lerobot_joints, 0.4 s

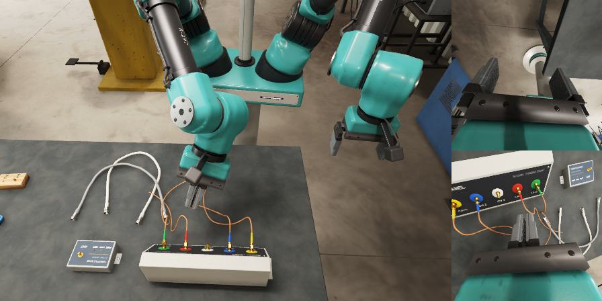R joints -18 51 77 117 -48 52, 739 -37 128, 51 -26 -82, -1 -95 30, 4. L joints -2 26 112 -29 46 22, 566 314 149, 0 0 -100, 0 -100 0, 94. Camera 1048 82 633, -67 -10 -74, -14 99 -1
{"right_j1.pos": -18.4, "right_j2.pos": 51.3, "right_j3.pos": 77.3, "right_j4.pos": 116.5, "right_j5.pos": -47.6, "right_j6.pos": 51.9, "right_grip.pos": 4, "left_j1.pos": -1.5, "left_j2.pos": 26.1, "left_j3.pos": 112.2, "left_j4.pos": -28.5, "left_j5.pos": 45.9, "left_j6.pos": 22.3, "left_grip.pos": 100}

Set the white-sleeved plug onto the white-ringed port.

{"right_j1.pos": -14.4, "right_j2.pos": 57.0, "right_j3.pos": 65.5, "right_j4.pos": 142.6, "right_j5.pos": -47.5, "right_j6.pos": 29.2, "right_grip.pos": 0, "left_j1.pos": -1.5, "left_j2.pos": 26.1, "left_j3.pos": 112.2, "left_j4.pos": -28.5, "left_j5.pos": 46.0, "left_j6.pos": 22.3, "left_grip.pos": 100}
